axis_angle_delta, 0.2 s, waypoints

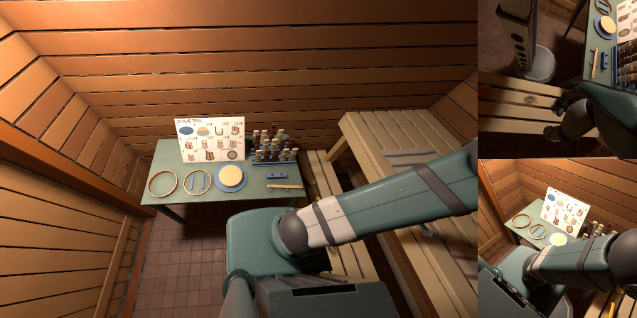R 87 -442 1044, -32 -51 -80, 42 68 -60, 31, tips 15 24 124, 24 70 126, 7 70 126. Base. Head -4 58. Camera 9 168 1744, 53 -4 -85, -7 -100 0

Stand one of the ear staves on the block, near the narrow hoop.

position: 0.4 0.2 1.0; rotation: 0.01 0.00 1.00 0.7; gripper: 3.1; thumb: 0.0 0.0 0.0; index: 0.0 0.1 0.0; middle: 0.0 0.0 0.0
base: 0.0 0.0 0.0
